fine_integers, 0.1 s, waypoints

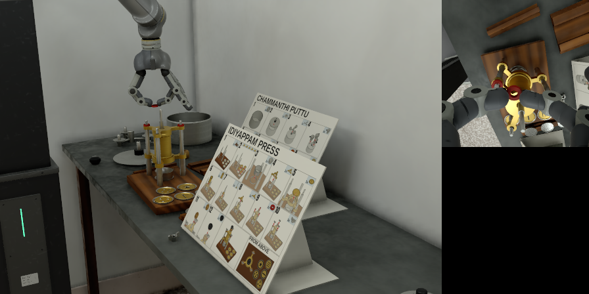R -29 -449 1029, 0 -1 -100, -32 -95 1, 12, tips 0 -20 158, 30 96 176, 0 15 160, -30 102 174. Base. Camera -1775 181 1437, 86 -42 -29, -45 -89 -3
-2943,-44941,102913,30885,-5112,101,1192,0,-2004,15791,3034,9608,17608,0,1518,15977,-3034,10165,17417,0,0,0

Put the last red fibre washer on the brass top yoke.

-7864,-43606,105913,31014,-4841,186,0,0,-1605,15601,3034,9567,17627,0,996,15696,-3034,10748,16965,3,0,2
